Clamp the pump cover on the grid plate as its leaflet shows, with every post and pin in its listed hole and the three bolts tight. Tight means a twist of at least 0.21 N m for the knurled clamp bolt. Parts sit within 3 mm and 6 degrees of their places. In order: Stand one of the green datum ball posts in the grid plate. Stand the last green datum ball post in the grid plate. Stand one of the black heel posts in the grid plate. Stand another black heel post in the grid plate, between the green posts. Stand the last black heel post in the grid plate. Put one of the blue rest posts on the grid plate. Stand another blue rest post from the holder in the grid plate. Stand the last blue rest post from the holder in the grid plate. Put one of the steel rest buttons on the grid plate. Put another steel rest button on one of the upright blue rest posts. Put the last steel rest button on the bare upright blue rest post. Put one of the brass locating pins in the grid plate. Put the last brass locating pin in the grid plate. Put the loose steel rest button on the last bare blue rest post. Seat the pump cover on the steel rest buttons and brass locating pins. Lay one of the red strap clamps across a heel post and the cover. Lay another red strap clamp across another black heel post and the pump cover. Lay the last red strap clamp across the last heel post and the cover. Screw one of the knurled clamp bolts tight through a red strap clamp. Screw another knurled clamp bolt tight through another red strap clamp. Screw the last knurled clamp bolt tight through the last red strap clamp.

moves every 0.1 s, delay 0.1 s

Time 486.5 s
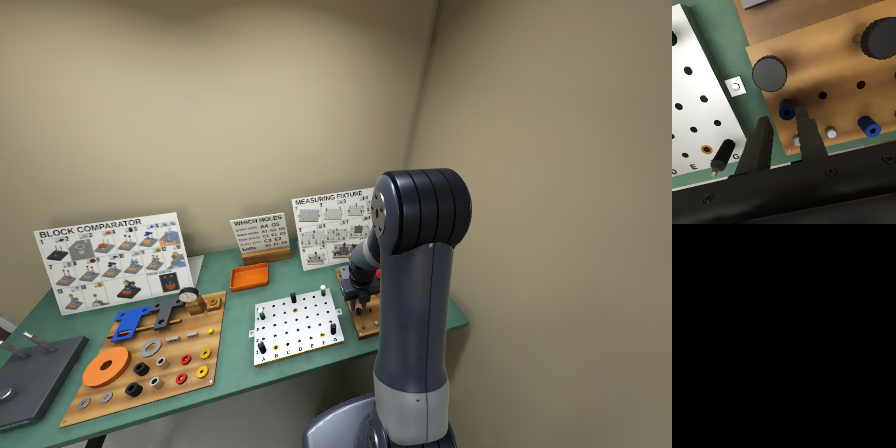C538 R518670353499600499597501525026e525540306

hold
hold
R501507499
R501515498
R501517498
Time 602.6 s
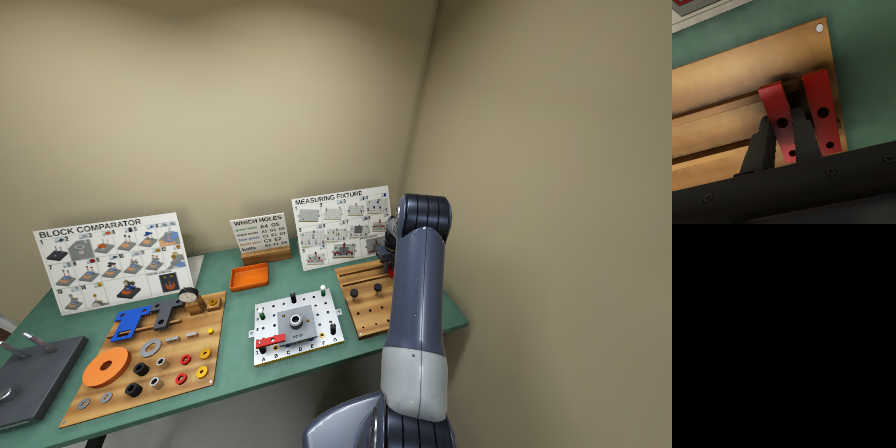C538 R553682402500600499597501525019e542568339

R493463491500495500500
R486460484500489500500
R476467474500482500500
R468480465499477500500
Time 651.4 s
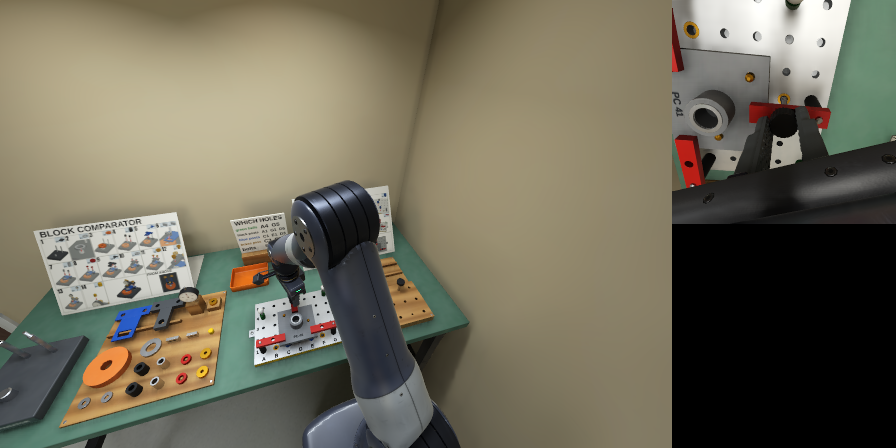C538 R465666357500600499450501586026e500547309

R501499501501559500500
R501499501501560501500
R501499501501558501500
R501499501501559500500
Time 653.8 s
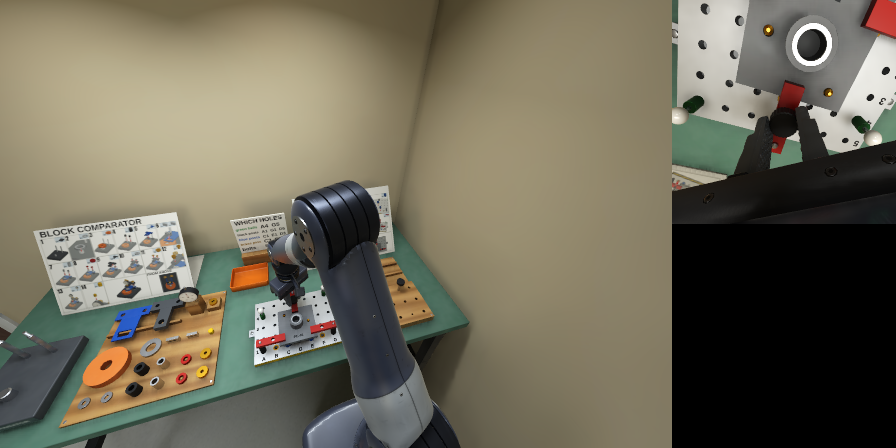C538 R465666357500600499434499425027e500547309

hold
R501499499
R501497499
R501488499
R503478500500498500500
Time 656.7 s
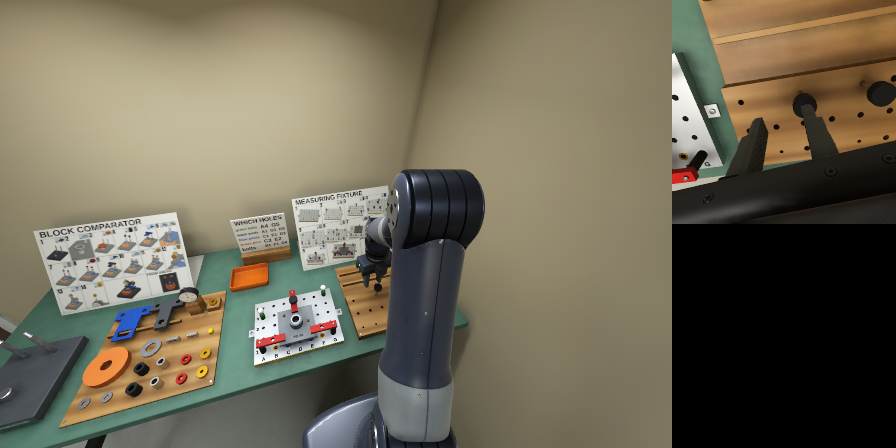C538 R532660370501600500590499544038e531541309

R510508501500487499500
hold
hold
hold
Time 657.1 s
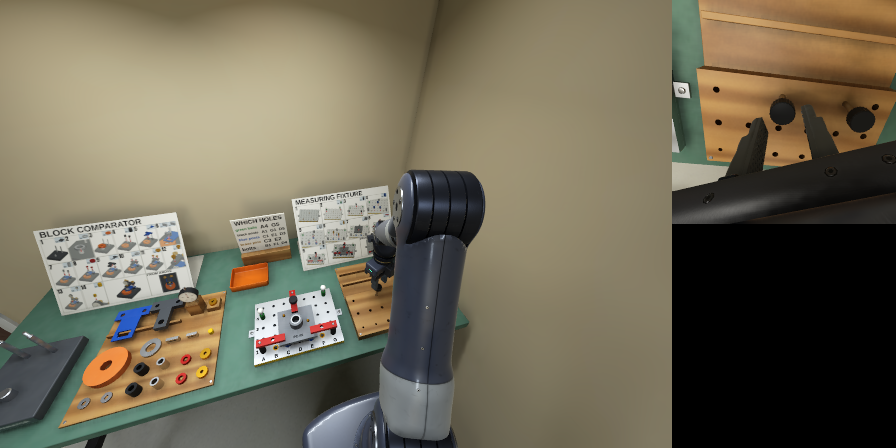C538 R537663370501600500578499562038e533543312

R500506500500500501500
R499512500
R500513500499500501500
R500510499
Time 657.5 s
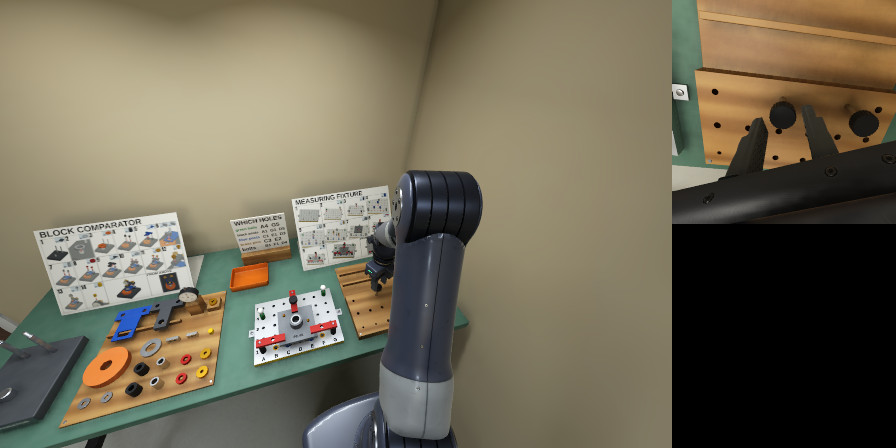C538 R537665371500600500578500562038e533544313

R500506500
R500503499
hold
hold
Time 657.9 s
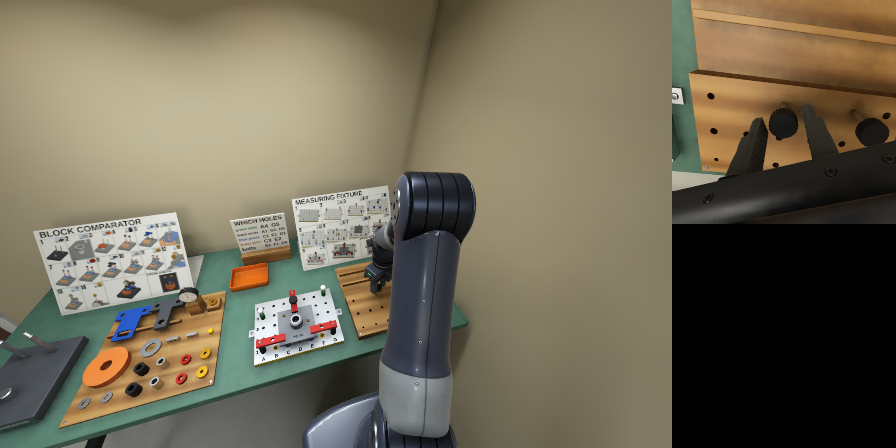C538 R537669371500600499578501562038e533545316

R500500500501500500462
hold
R500500499500500500500
hold
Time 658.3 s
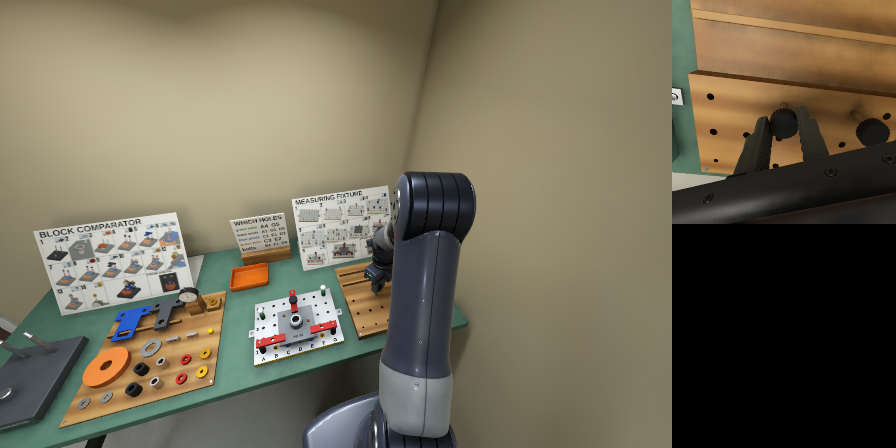C538 R536669371500600500578500562027e533545316

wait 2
R501487499
R500475499500499500500
R496468496500493500500
R491467492500484500500
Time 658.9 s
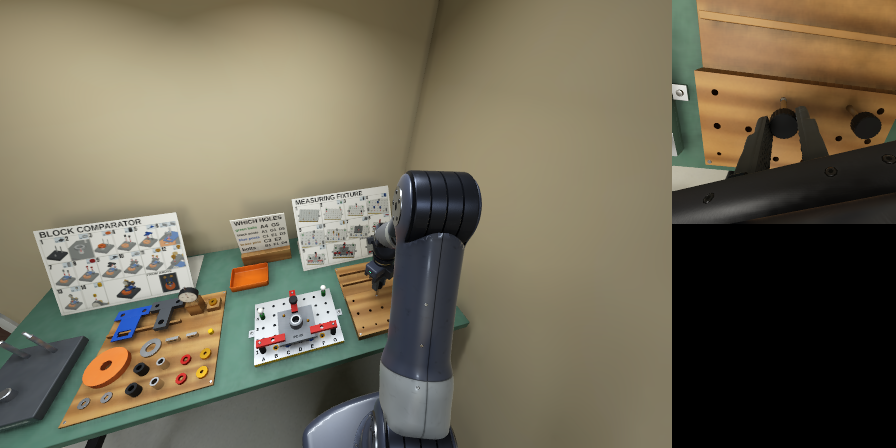C538 R537664370500600500578501563027e533543312

R486473489500475500500
R483481487499468500500
R481487485499464500500
R480490484500464500500
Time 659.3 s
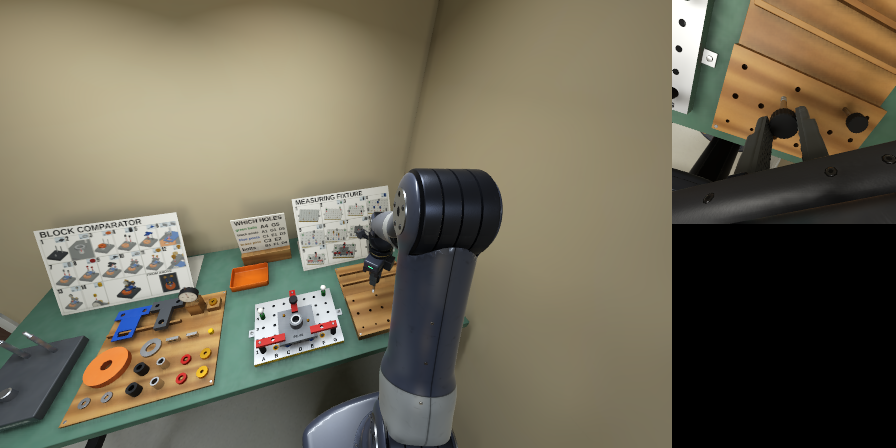C538 R531652367500600499552501586027e530538302

R479492483500464500500
R479494483499465500500
R478496484499464500500
R478497484500464500500
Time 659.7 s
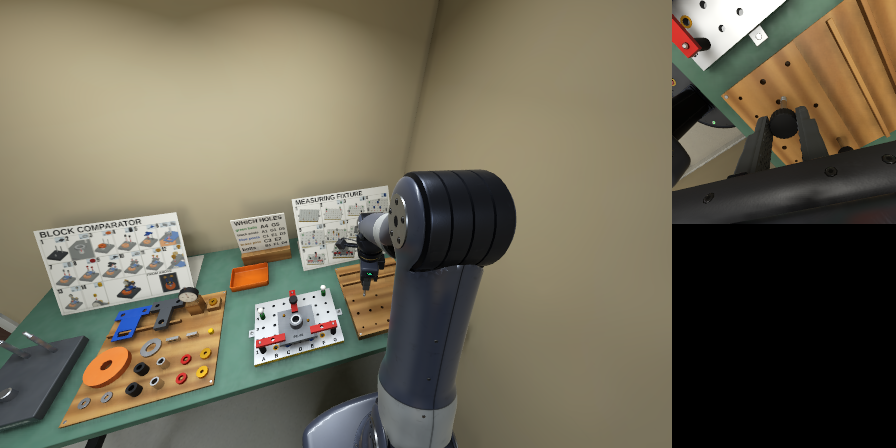C538 R522649360500600499500501600027e527536295

R479498484500465500500
R479498483499464501500
R478498483499464501500
R478498484500465500500
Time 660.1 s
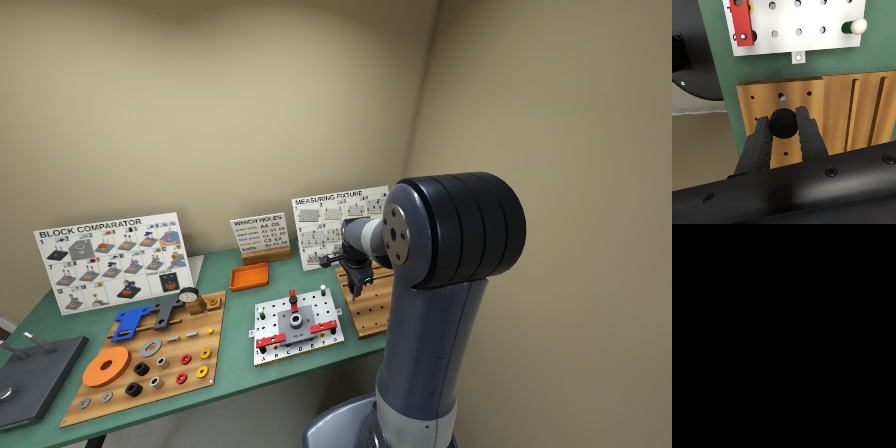C538 R512648353501600499448501585027e525534290

R478498484500465500500
R478498483500464500500
R479498484500465501500
R479499484499465501500
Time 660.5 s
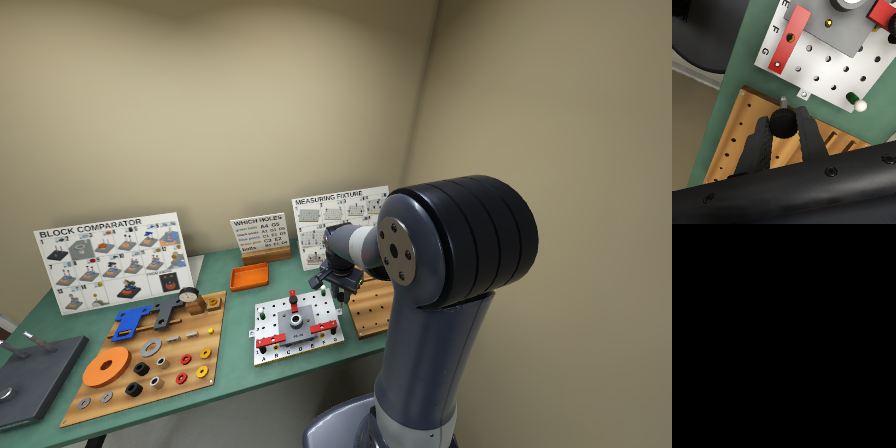C538 R503647345501600500411501546027e523533285

R478500483499464500500
R479502484500465500500
R482505486500469500500
R485508489499475501500
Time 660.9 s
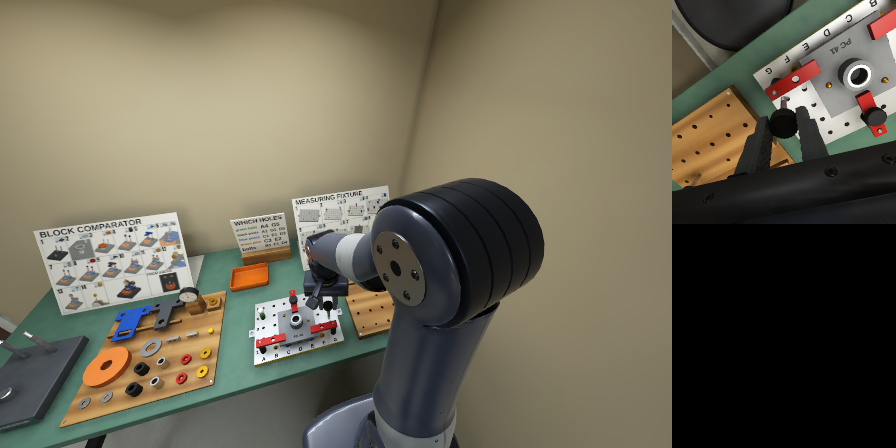C538 R493647338501600500400501495027e522533282

R492506493499486501500
R498501498
hold
hold
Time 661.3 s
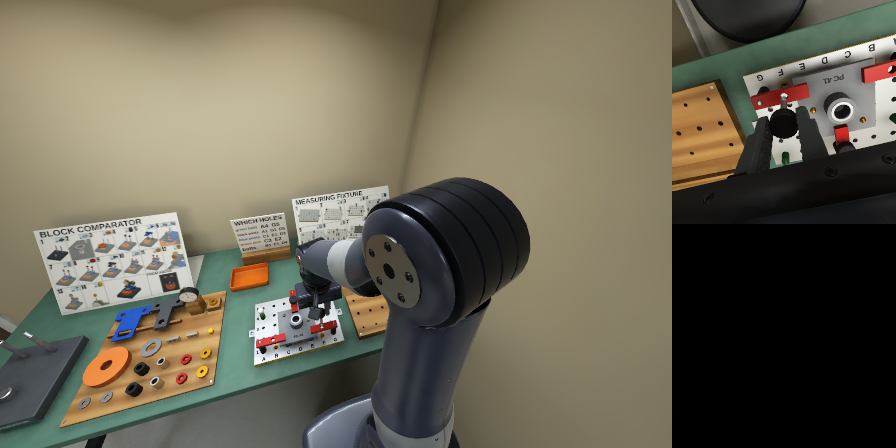C538 R489650335501600499404501471027e520533282

R501502500
R502504501501500501500
R502505501
R501505500500500501500
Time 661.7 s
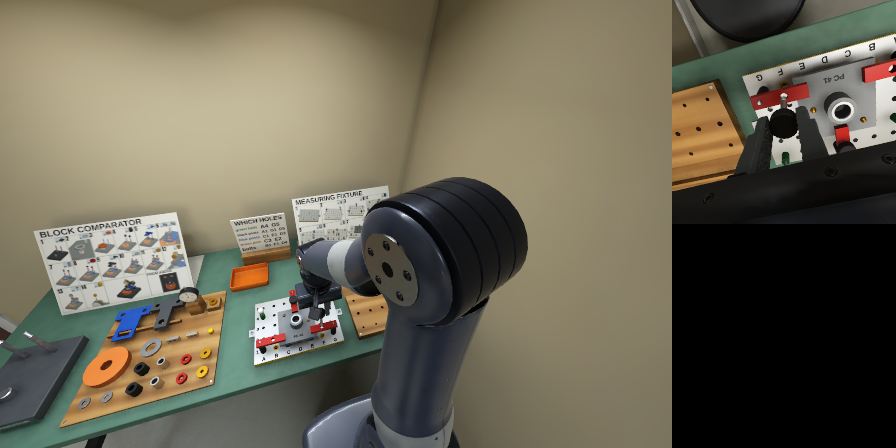C538 R489651335500600500404500472027e520533283

R500505500
R501505500
R501503500
hold
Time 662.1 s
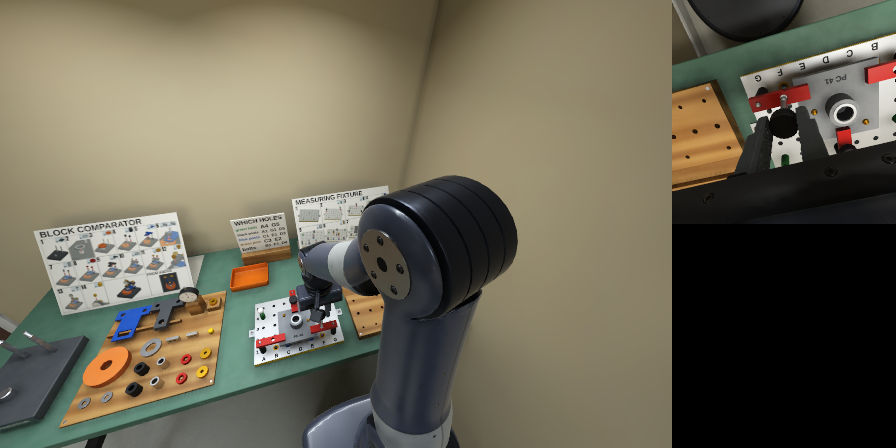C538 R489653336500600500404500472027e519533285

hold
R500505499
R500511499
R500517500
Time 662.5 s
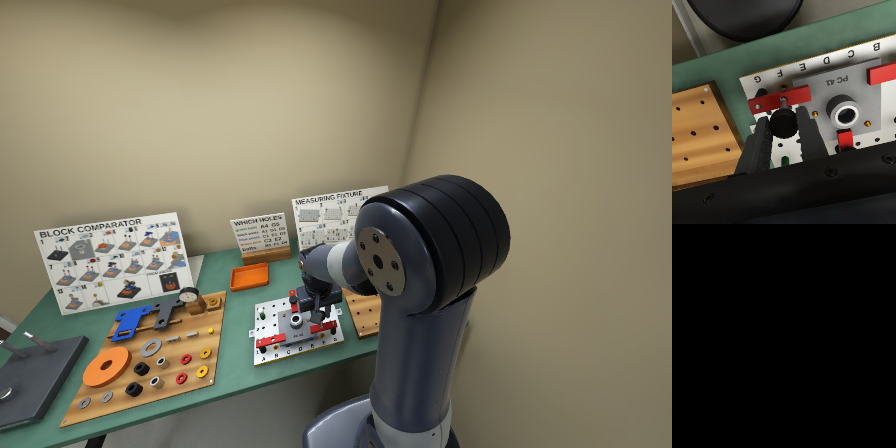C538 R489655335500600500404500472027e519534285

R501519500
R501518499
R501514499
R500510500
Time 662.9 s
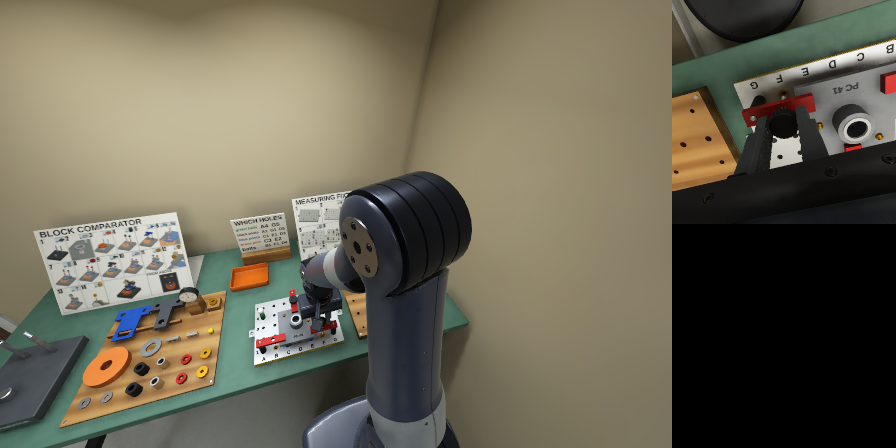C538 R489663335500600500404500472027e516535291

R500508500500504500500
R501504500500525500500
R500501500500547500500
R500501500500557500500
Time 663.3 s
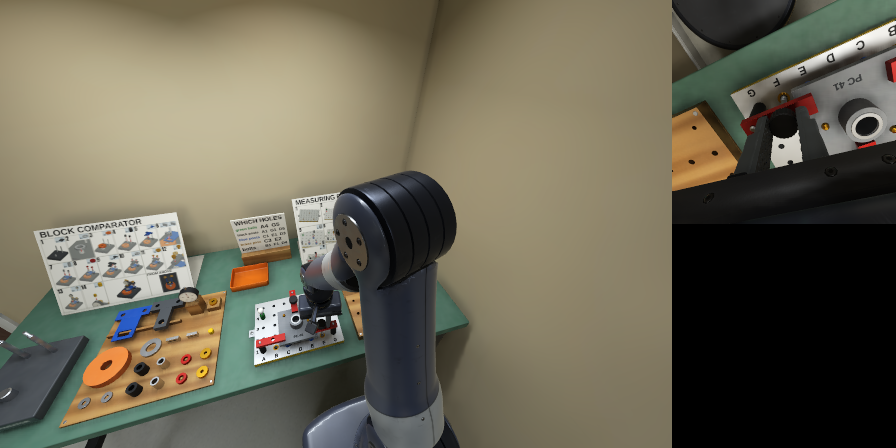C538 R489665335500600500400500497027e514537294

R500501500500559501500
R500501501500560501500
R500501501500560500500
R500501501500560500500
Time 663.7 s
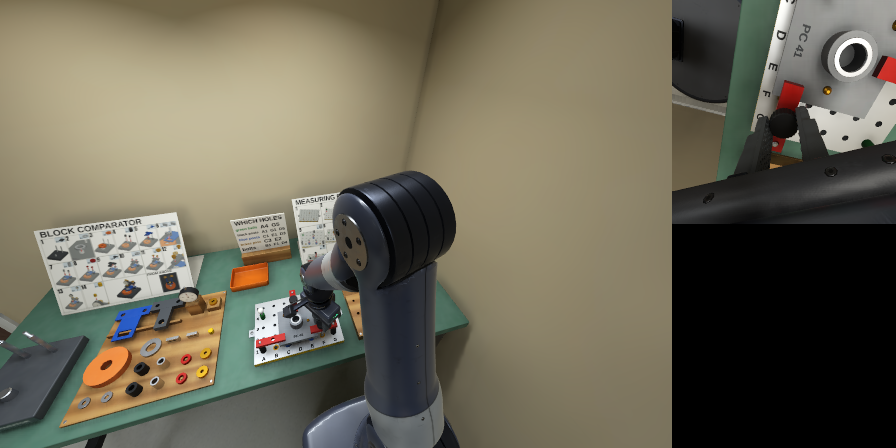C538 R489665335500600500434500575027e514537294

R500501501500560501500
R500501501500560501500
R500501501500560500500
R501501501500560500500
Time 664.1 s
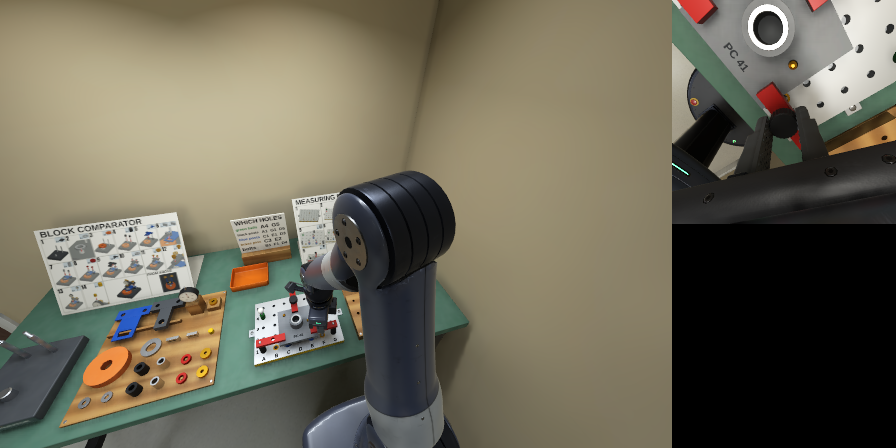C538 R489665335500600499517501599027e514537294

R501501501501560500500
R501501501501560500500
R501501501500560500500
R501501501500561500500
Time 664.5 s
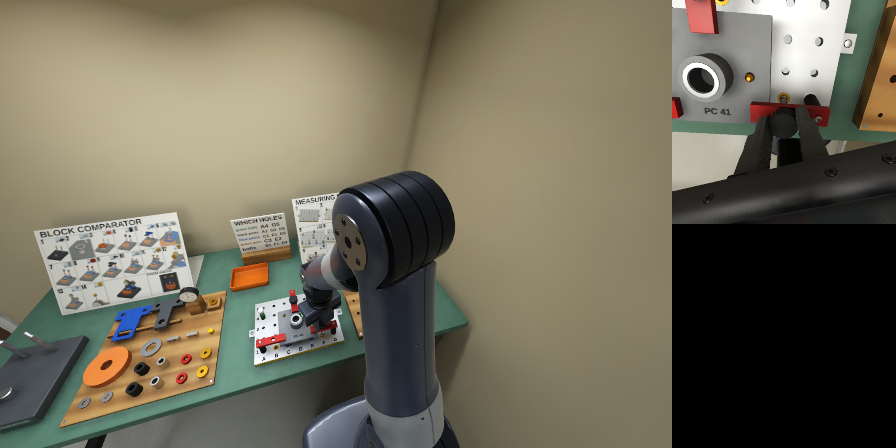C538 R489665335500600499587500549027e514537294

R501501501501561500500
R501501501501560500500
R501501501500559500500
R501501501500561500500
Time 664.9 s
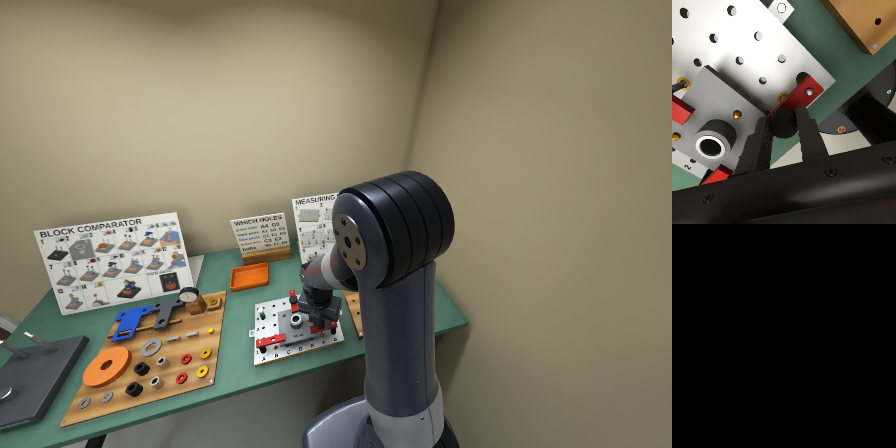C538 R489665335500600499592499461027e514537295

R501501500501560500500
R501501500501561500500
R501501500500560500500
R501501500500559500500
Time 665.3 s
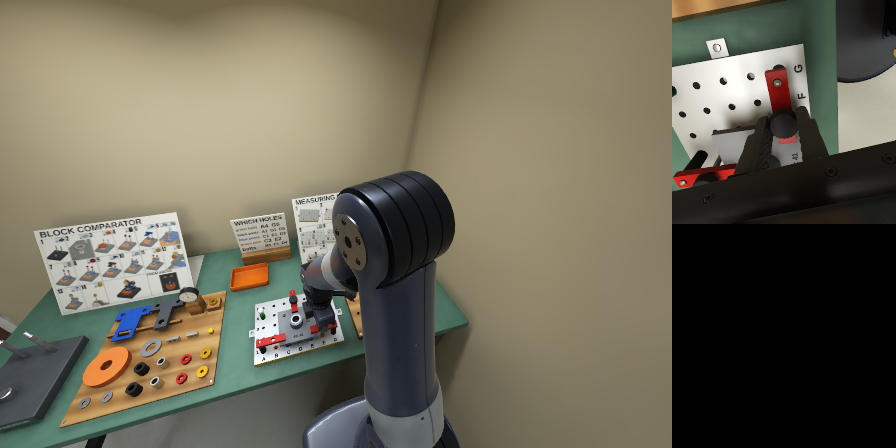C538 R489665335500600499527499404027e514537294

R501501500500560500500
R501501500500560500500
R501501500500556500500
R501501500500536500500
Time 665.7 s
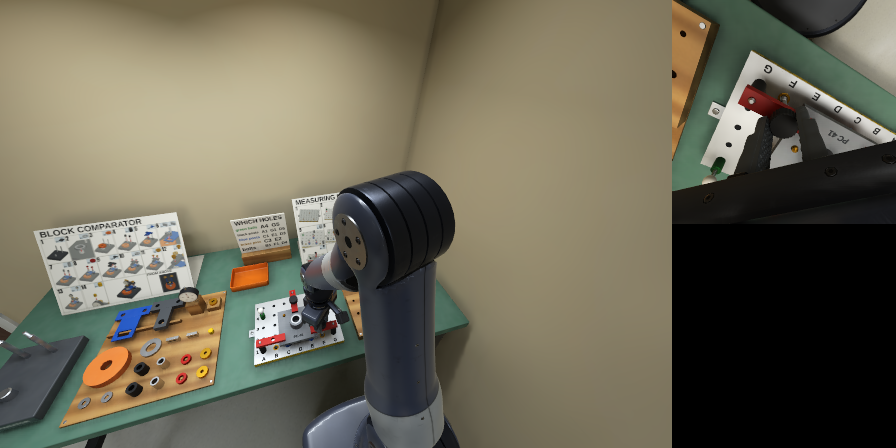C538 R489665335500600499443499418027e514537294

hold
R501501500501502500500
hold
R501501500500500500500
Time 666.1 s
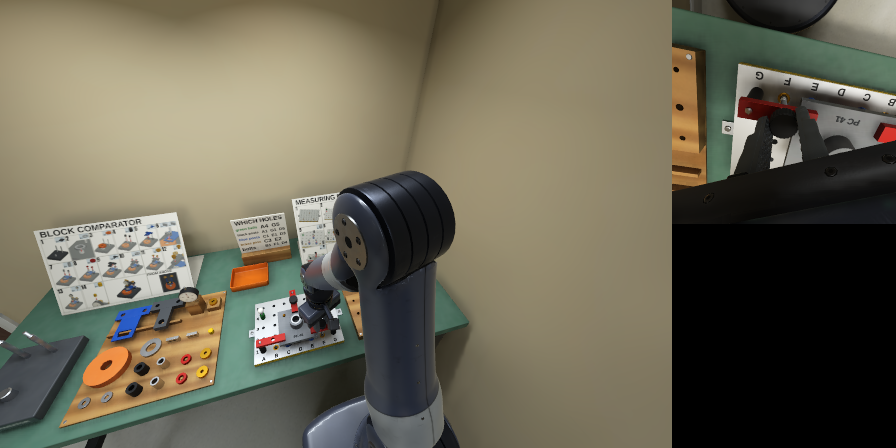C538 R489666335500600500427500432027e514537294

hold
R501501500500500500510
R501501500500500500508
hold
hold
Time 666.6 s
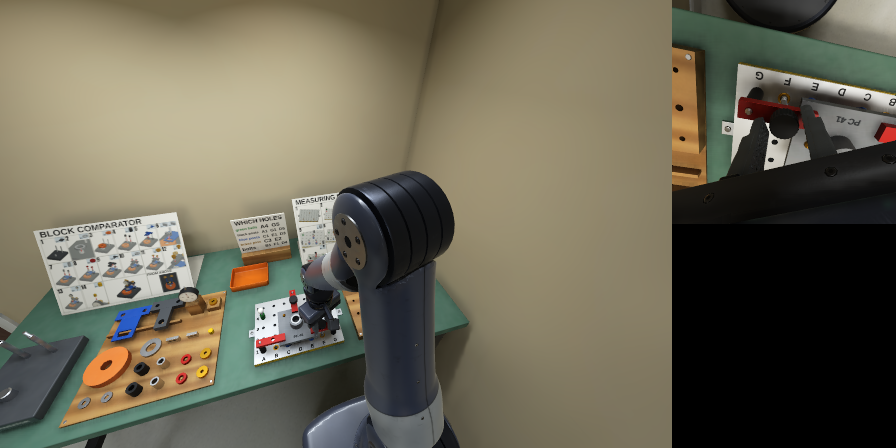C538 R489666335500600500427499432035e514537294

R500499500500495500500
R500498500500475500500
R501498499500453500500
R501498499500443500500
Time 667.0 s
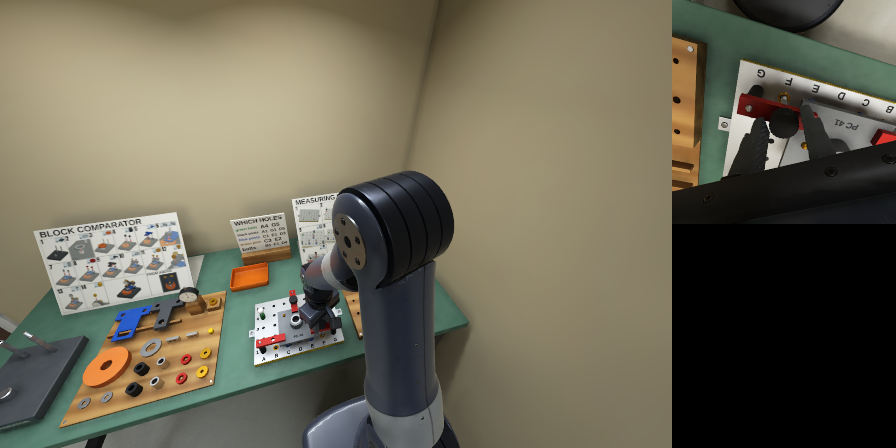C538 R489666335500600500439499421035e514537294

R501499500500440500500
R501499500500440500500
R501500500500440500500
R501500500500441500500
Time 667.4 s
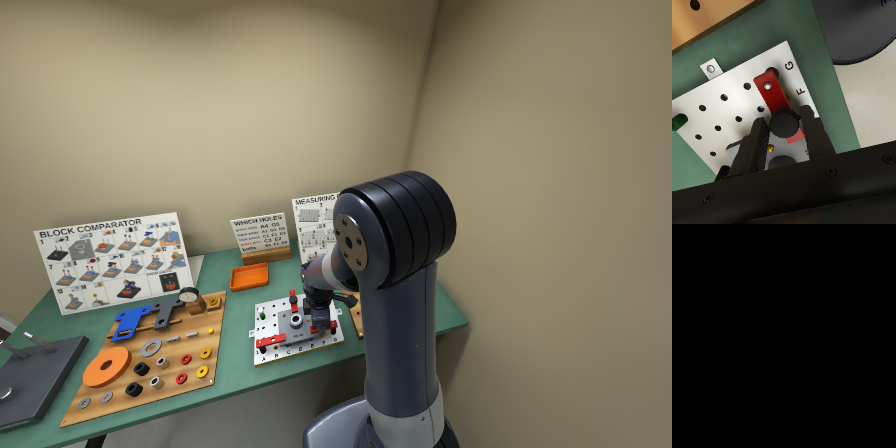C538 R489665335500600499521499402035e514537294

R501500500500441500500
R501499500500441500500
R501499500500441500500
R501500500500441500500
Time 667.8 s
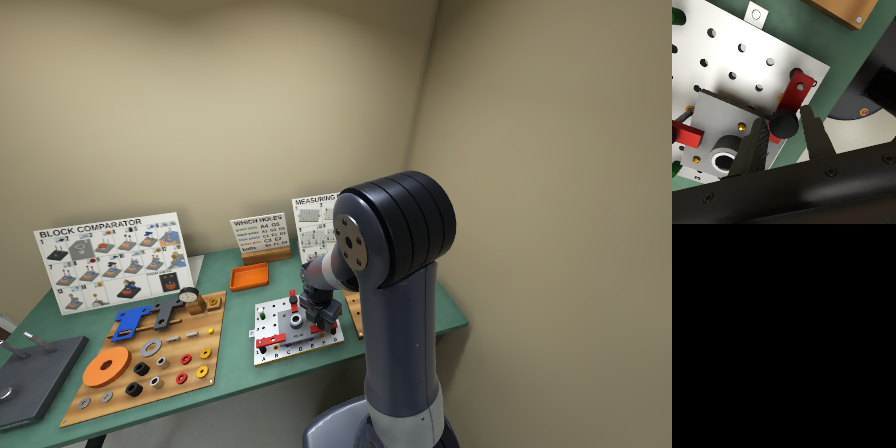C538 R489665335500600499590500456035e514537294

R501500500500441500500
R501500500500440500500
R500500500500440500500
R500500500500441500500
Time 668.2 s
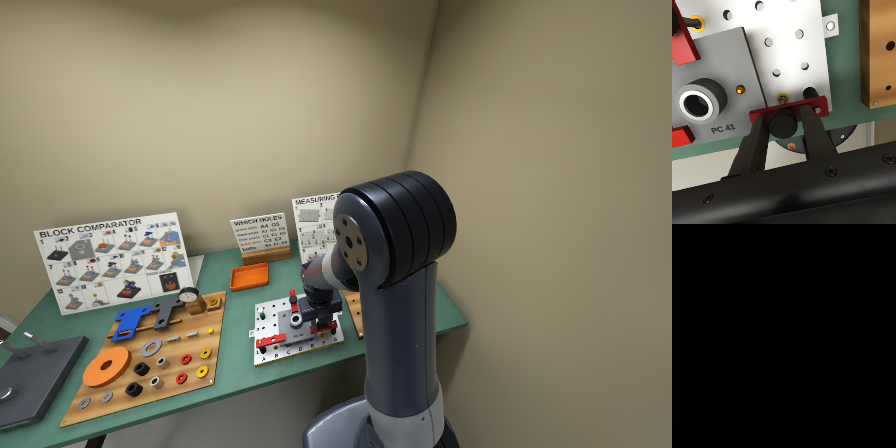C538 R490665335500600499591500542035e514537294

R500499500500441500500
R501499500500440500500
R501500500500440500500
R500500500500441500500
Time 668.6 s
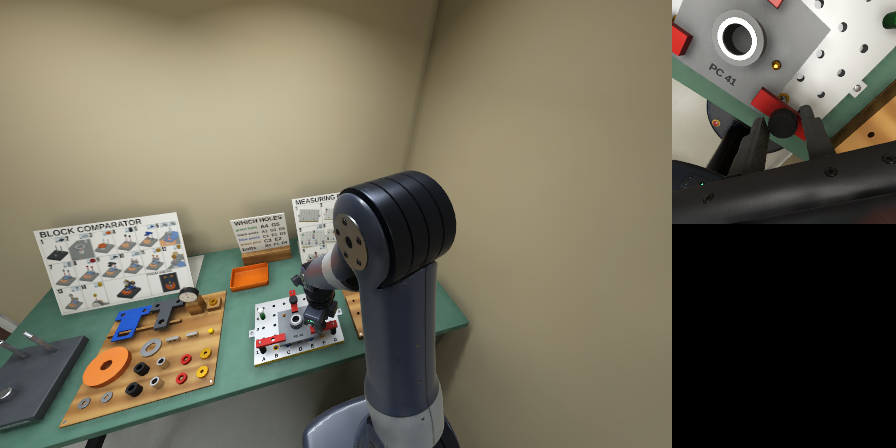C538 R489665336500600499524501597035e514537294

R500500500501440500500
R500499500501441500500
R501499499500441500500
R501500499500441500500
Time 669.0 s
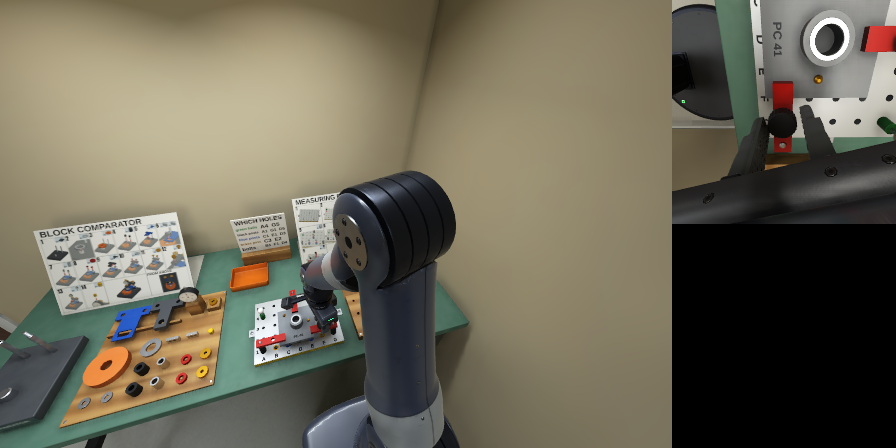C538 R489665336500600500439500579035e514537294

R501500499500440500500
R500500499500441500500
R500500500500445500465
R501500500500465500500
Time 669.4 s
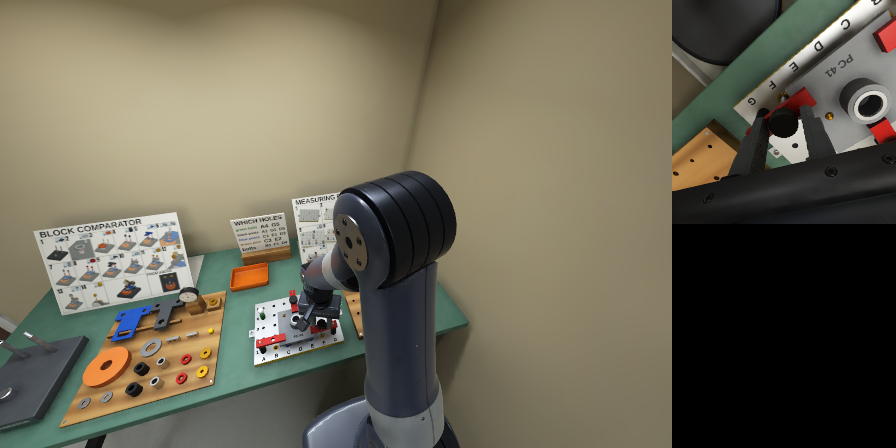C538 R489665335500600499400500503035e514537294

R501499500500487500500
hold
R500499500500505500500
R501499500500526500500
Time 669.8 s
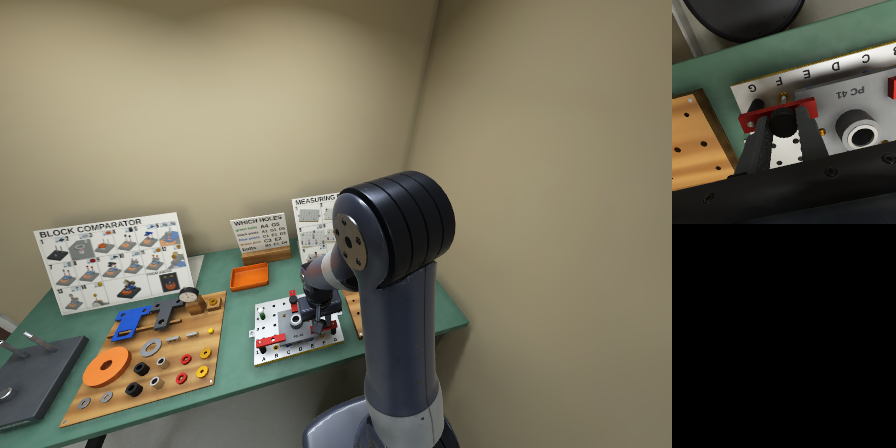C538 R489665335500600499404500471027e514537294

R501499500500547500500
R500499500500558500500
R500499500500560500500
R500499500500560500500
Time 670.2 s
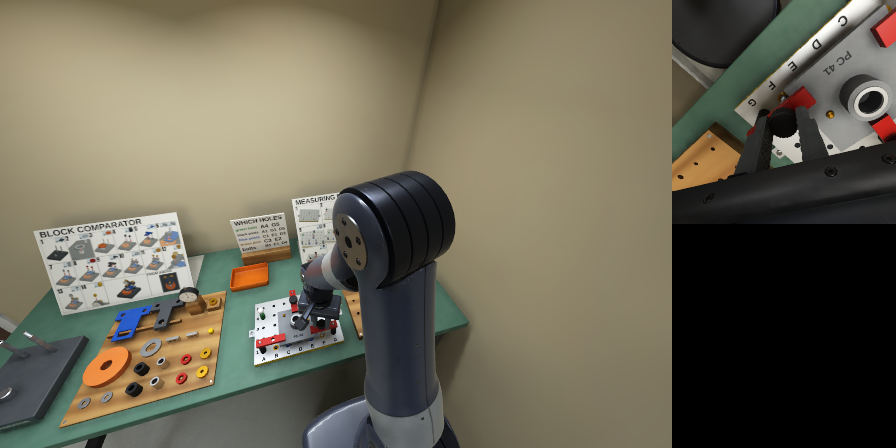C538 R489665335500600499404500529027e514537294

R500499500500560500500
R500499501500560500500
R500499501500559500500
R500499501500560500500
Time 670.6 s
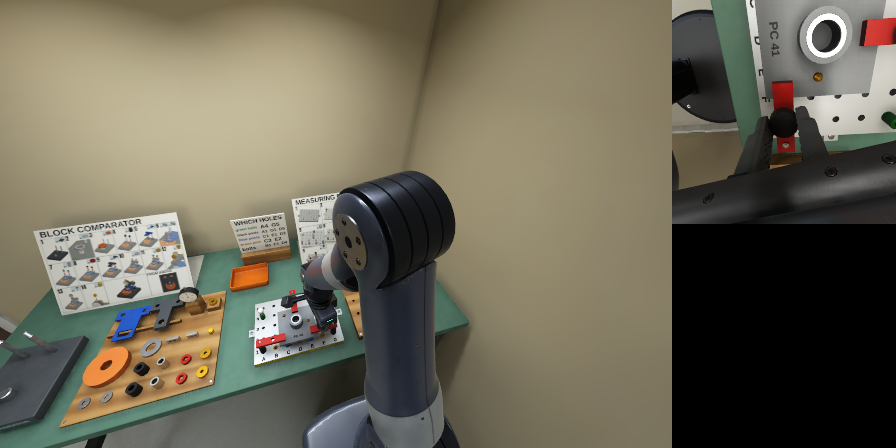C538 R489665335500600499463501593027e514537294

R501499501500560500500
R501499501500559500500
R501499501500560500500
R501499501500560500500
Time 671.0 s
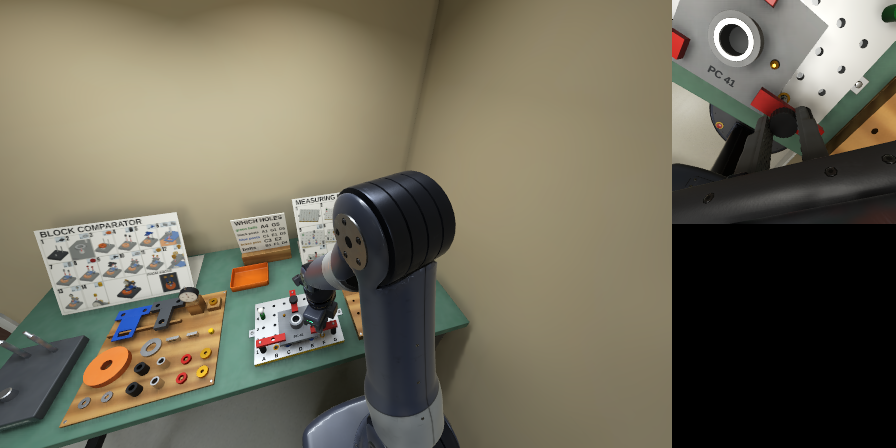C538 R490665335500600499549501587027e514537294

R501499501500560500500
R501499501501560500500
R501499501501560500500
R501499501500559500500
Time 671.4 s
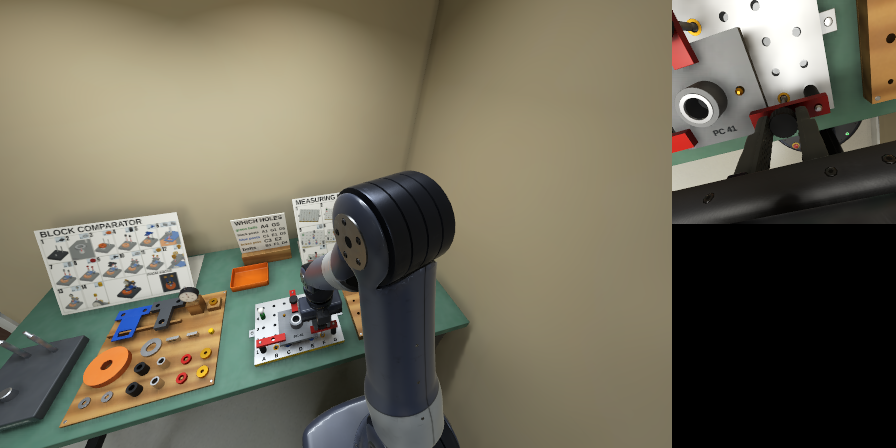C538 R489666335500600499599500515027e514537294

R501499501500559500500
R501499501501560500500
R501499501501559500500
R501499500500560500500
